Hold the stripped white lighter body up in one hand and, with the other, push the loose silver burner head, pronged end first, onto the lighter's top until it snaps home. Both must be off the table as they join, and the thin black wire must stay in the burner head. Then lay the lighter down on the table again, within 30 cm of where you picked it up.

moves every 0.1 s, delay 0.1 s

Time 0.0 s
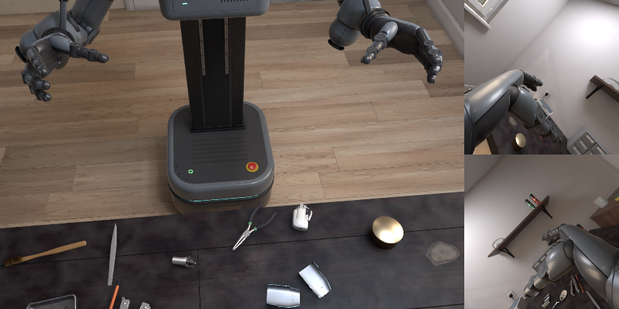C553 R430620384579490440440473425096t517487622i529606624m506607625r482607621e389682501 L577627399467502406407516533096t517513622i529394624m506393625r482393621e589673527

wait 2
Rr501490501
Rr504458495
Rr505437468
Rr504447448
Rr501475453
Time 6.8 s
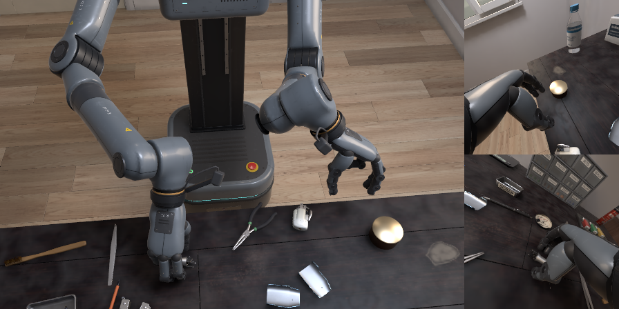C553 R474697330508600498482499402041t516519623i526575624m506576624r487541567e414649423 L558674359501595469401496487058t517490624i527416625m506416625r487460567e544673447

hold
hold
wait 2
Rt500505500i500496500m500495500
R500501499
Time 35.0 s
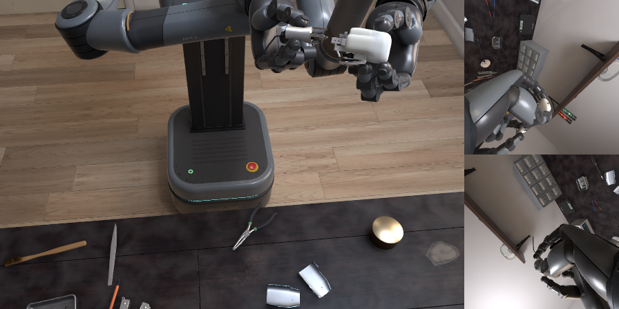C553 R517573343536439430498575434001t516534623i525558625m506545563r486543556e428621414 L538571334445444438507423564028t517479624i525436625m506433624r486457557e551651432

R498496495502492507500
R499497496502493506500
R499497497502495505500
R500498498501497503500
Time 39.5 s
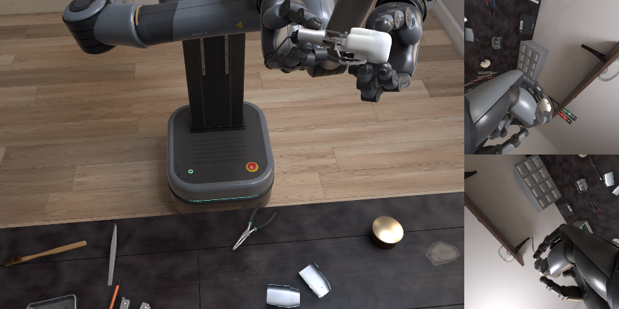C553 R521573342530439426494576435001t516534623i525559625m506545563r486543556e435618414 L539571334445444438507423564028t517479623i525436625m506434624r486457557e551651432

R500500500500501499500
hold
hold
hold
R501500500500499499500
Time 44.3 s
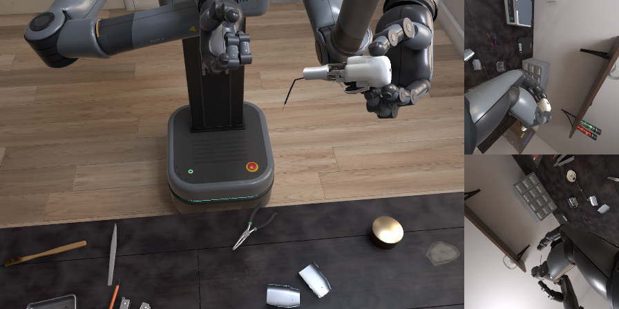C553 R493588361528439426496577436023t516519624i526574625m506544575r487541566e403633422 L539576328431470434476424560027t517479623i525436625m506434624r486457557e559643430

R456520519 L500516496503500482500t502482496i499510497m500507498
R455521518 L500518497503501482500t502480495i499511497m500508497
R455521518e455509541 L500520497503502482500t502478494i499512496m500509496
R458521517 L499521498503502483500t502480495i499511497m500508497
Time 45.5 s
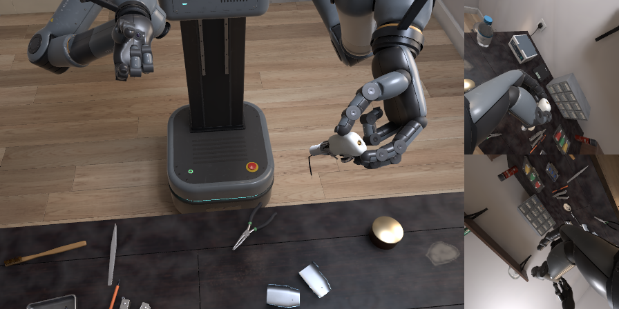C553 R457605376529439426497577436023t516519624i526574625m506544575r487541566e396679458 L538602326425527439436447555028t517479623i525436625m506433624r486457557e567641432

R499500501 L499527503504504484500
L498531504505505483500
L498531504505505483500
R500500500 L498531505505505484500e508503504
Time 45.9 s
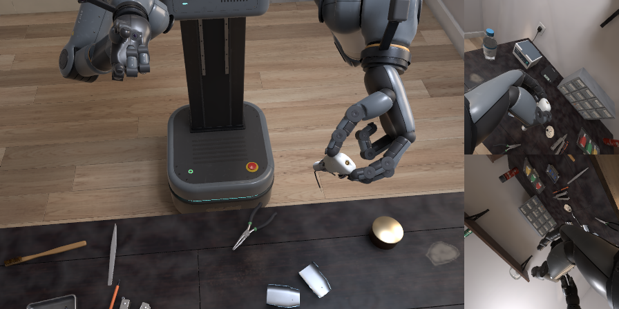C553 R456606377528439426496576436023t516519624i526574625m506544575r487541566e399681460 L537615328431549446428460556028t517479623i525436625m506433624r486457557e569643434

L498532505506506484500
L499532506506506483500
L499532506506506484500
L498532507507507484500
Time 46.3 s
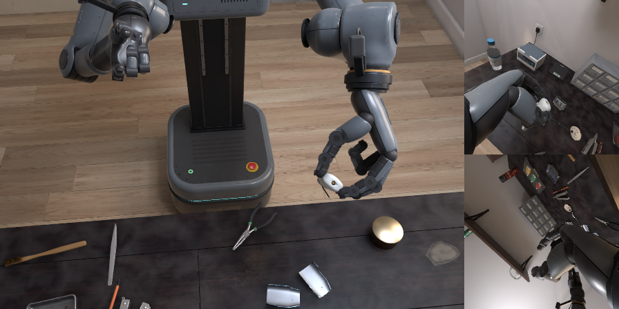C553 R456606376528439426496576436023t516519624i526574625m506544575r487541566e399681460 L537630331442569457424474560028t517479623i525436625m506433624r486457557e572645436

L498532507507507484500
L499531507507507485500
L499531508507507485500
L499531508507507485500
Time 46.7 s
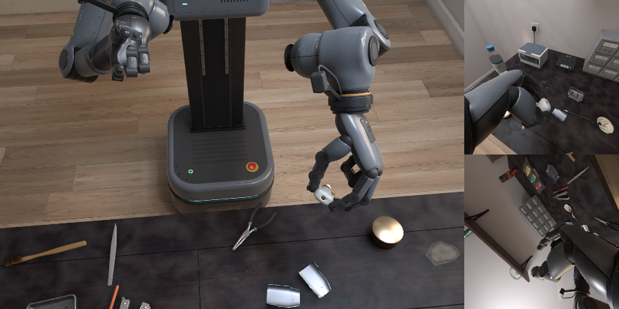C553 R456606376528439426496576436023t516519624i526574625m506544575r487541566e399681459 L537645334456585471426485566028t517479623i525436625m506433624r486457557e573647437

L499531508508507485500e503500502
L500530508508507485500
L500529508508508485500
L499529508508508485500
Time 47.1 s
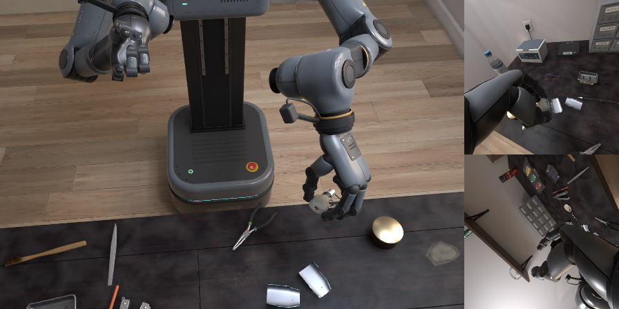C553 R456606376528439426496576435023t516519624i526574625m506544575r487541566e399681460 L537659338475596485431494573028t517479623i525436625m506433624r486457557e573647438

L499528508509507486500
L500526508509507486500
L500525508509508486500
L501524508509508486500
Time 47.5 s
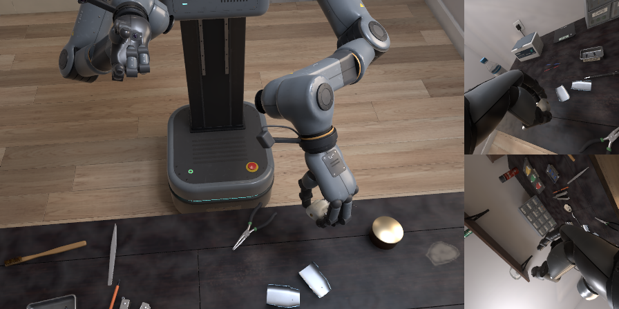C553 R456606376528439426496576436023t516519624i526574625m506544575r487541566e399681460 L538671342496600500440498580028t517479623i525436625m506433624r486457557e572648437

L501523508509508487500
L500522507510508487500
L500523506509507488500e495498497
L500526504
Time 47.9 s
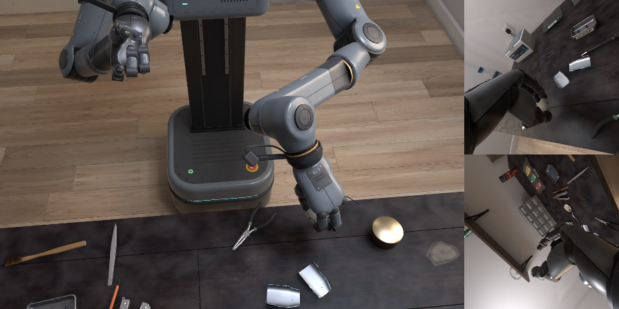C553 R456606376528439426496576436023t516519624i526574625m506544575r487541566e399681459 L539682346518598513450497586028t517479623i525436625m506433624r486457557e569648436

L500526503501501498500
L500522502
L500515501
L500506500
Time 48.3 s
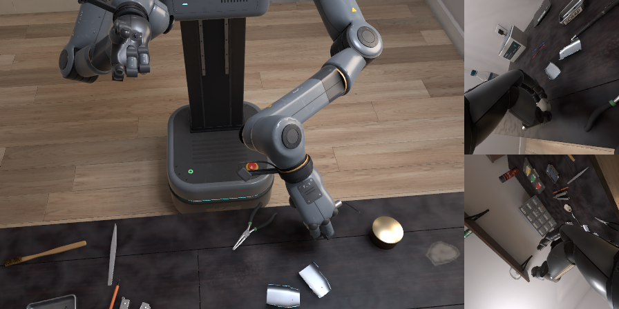C553 R456606376528439426496576436023t516519624i526574625m506544575r487541566e399681459 L539692347522596515451497587028t517479623i525436625m506433624r486457557e569651437

hold
L500500500
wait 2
L499502500
L500504500
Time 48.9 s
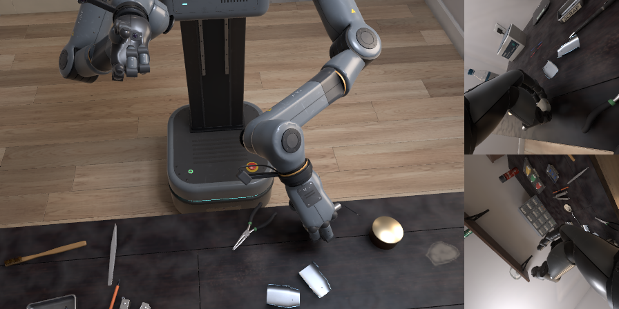C553 R456606376528439426496576435023t516519624i526574625m506544575r487541566e399681459 L539693347521597515451497587028t517479623i525436625m506433624r486457557e569651437

L500505500
L500504500
L500504501
L500504501
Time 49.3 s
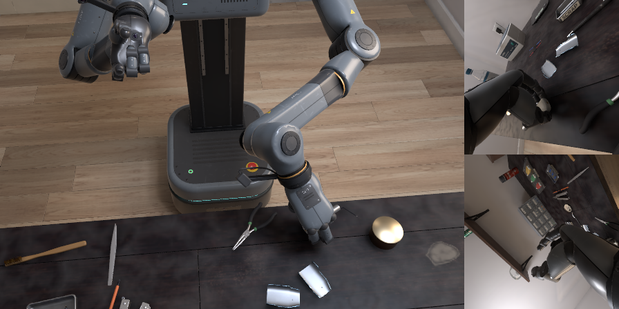C553 R456606376528439426496576436023t516519624i526574625m506544575r487541566e399681459 L539695347521597515451497587028t517479623i525436625m506433624r486457557e568652437

L500504500
L500504500
L500500500t502482496m500508497
Lt503480496i499510498m500509497
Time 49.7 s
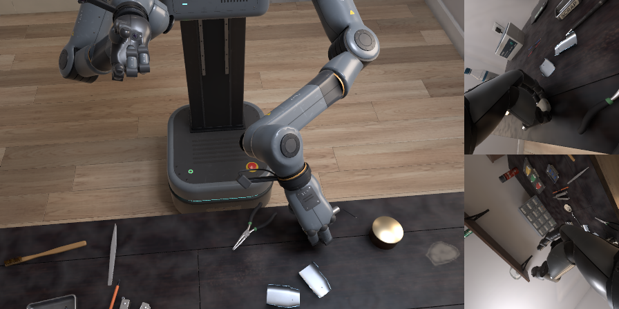C553 R456606377528439426497576435023t516519624i526574625m506544575r487541566e399681459 L539697347522597515451498587028t517479623i525436625m506434624r486457557e568652438

Lt503480495
Lm500508497
Lt502479495
hold
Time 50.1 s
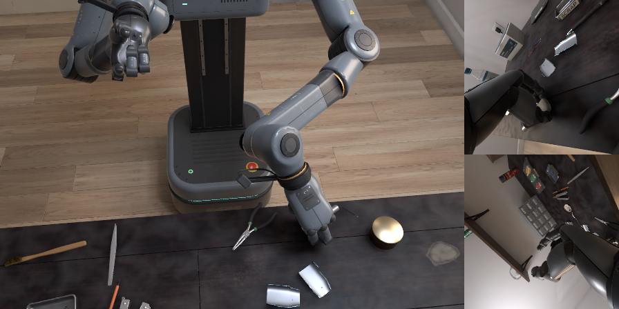C553 R456606377528439426496576435023t516519624i526574625m506544575r487541566e399681459 L539696347521597515451497587027t518479624i525436625m506434624r486457557e568652438

Lt501481496i499509497m500507497
Lt500492499i500504499m500503499
Lt500501500i500499500m500499500
hold
Lt501501500i500498500m500498500
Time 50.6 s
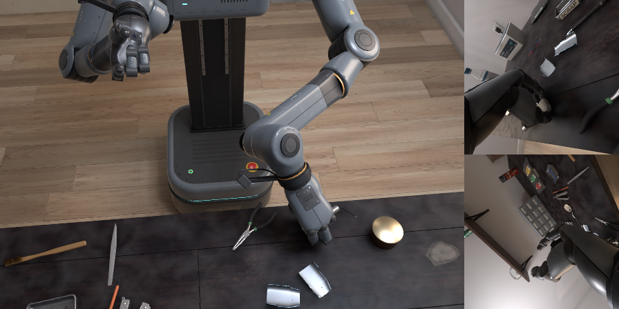C553 R456606377528439426496576435023t516519624i526574625m506544575r487541566e399681459 L539696347521597515451497587030t517481624i525436625m506433624r486457557e568652438

Lt501501500i500497500m500498500
Lt500503500i500495500m500496500
Lt499508499i502483499m500490500r500502504
Lt499511500i502477499m500486500r500501505
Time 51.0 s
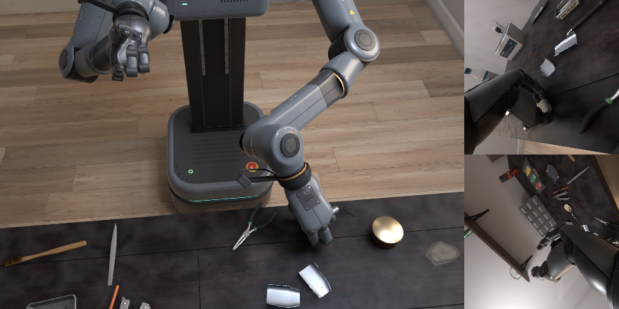C553 R456606377528439426496576435023t516519624i526574625m506544575r487541566e399681459 L539696347522597515451497587035t518483624i525433625m506430624r486457557e568652438

Lt499507500i502477498r500501505
Lt500502500i502484498r500501506
Lt500498500i501494499
Li499505501r500501504
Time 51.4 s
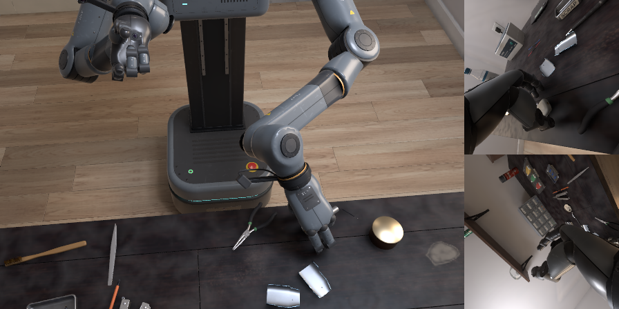C553 R456606376528439426496576436023t516519624i526574625m506544575r487541566e399681459 L539697347522597515451497587062t517491624i528408623m506417624r487459564e568652438

L500497500i499509502
L500494500i499508502
L500489500
L500483501i500502500
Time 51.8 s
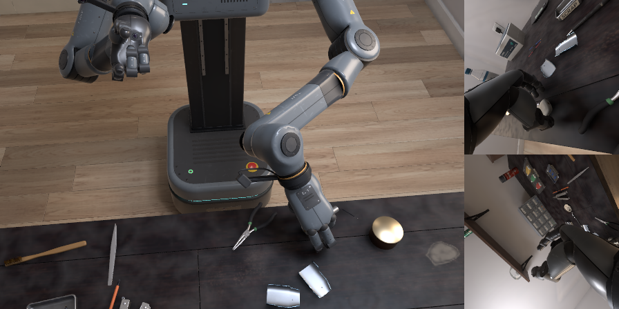C553 R456606376528439426496576435023t516519624i526574625m506544575r487541566e399681459 L539695347521597515451497587056t517490624i527416625m506417624r487460567e568652437

L500475503
L500469505
L500466511496500500500
L500464519492500500500
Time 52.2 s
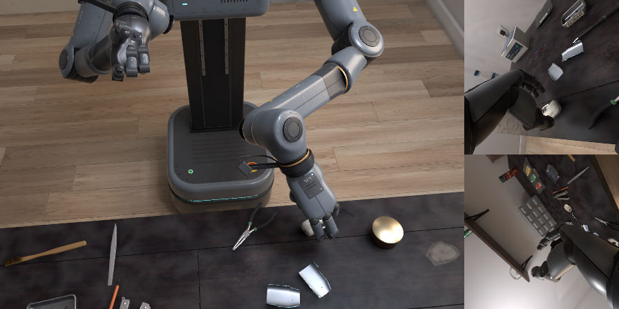C553 R456606376528439426497576435023t516519624i526574625m506544575r487541566e399681459 L539683349521597514451498587056t517489624i527417625m506417624r487460567e572649437

L500465525490500500500e523498512
L500466528489500500500
L501468531489500500500
L501472532488500500500
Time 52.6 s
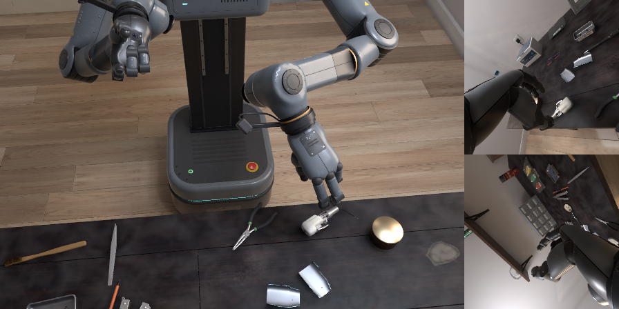C553 R456606377528439426497576435023t516519624i526574625m506544575r487541566e399681460 L539668360521598498452513587056t517489624i527417625m506417624r487460567e582649444

L500479527489499500500
L500486519491499500500
L500493510493500500500
L500498505495500500500
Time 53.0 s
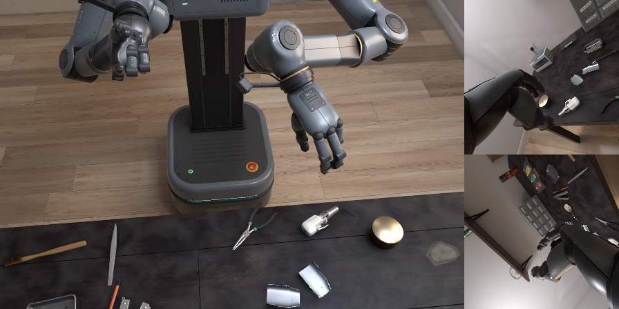C553 R456606377528439426497576435023t516519624i526574625m506544575r487541566e399681460 L539659369521596482451527583056t517489624i527417625m506417624r487460567e587651449

L500500502497500500500
hold
hold
hold
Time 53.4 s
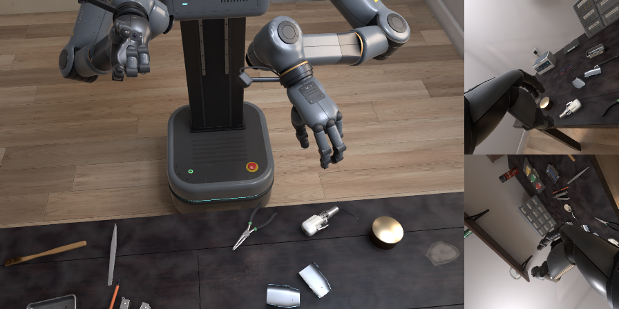C553 R456606377528439426496576435023t516519624i526574625m506544575r487541566e399681459 L539659370521595478451530582056t517489624i527417625m506417624r487460567e588651450

hold
hold
hold
hold
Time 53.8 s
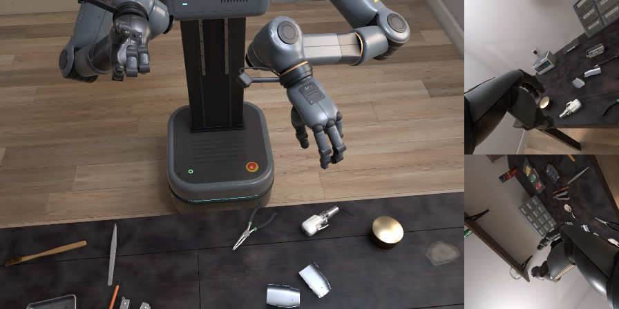C553 R456606377528439426496576435023t516519624i526574625m506544575r487541566e399681459 L539659370521595478451530582056t517489624i527417625m506417624r487460567e588651450

hold
hold
hold
hold
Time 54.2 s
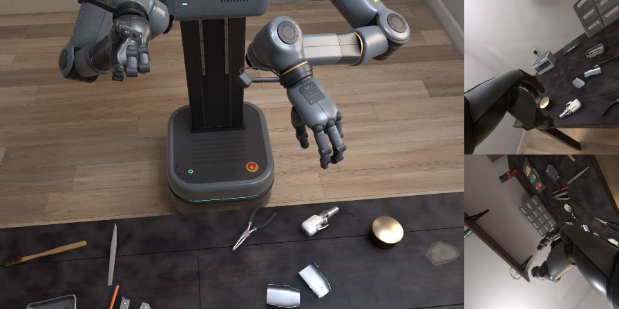C553 R456606376528439426496576435023t516519624i526574625m506544575r487541566e399681459 L539659370521595478451530582056t517489624i527417625m506417624r487460567e588651450

done
